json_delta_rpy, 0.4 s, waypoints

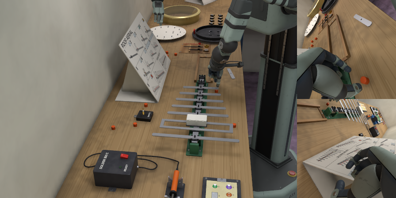R 295 -459 986, 7 -4 -100, 51 86 0, 16, tips 14 19 90, 14 59 91, 6 37 62, -8 34 55. L 317 -8 851, -1 0 -100, 49 87 0, 16, tips 13 -19 104, 13 -59 105, 5 -37 63, -8 -34 56. Base. Camera 1346 1050 1638, -46 -73 -51, -83 56 -5

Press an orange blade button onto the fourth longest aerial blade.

{"right": {"position": {"x": -16.2, "y": -98.0, "z": -29.5}, "rotation": {"roll": -0.7, "pitch": -1.7, "yaw": 3.0}, "thumb": {"thumb_x": 0.0, "thumb_y": -0.2, "thumb_z": 0.0}, "middle": {"middle_x": 0.0, "middle_y": 0.3, "middle_z": -0.6}, "ring": {"ring_x": 0.0, "ring_y": 0.0, "ring_z": 0.1}}, "left": {"position": {"x": -0.8, "y": -1.5, "z": -4.1}, "rotation": {"roll": 0.0, "pitch": -0.1, "yaw": 0.0}, "thumb": {"thumb_x": 0.5, "thumb_y": -1.0, "thumb_z": -0.6}, "index": {"index_x": -0.2, "index_y": -0.5, "index_z": 0.1}, "middle": {"middle_x": -0.1, "middle_y": -0.3, "middle_z": 0.0}, "ring": {"ring_x": 0.0, "ring_y": 0.7, "ring_z": -0.6}}, "base": {"forward": 0.0, "left": 0.2, "turn_left": 0.0}}
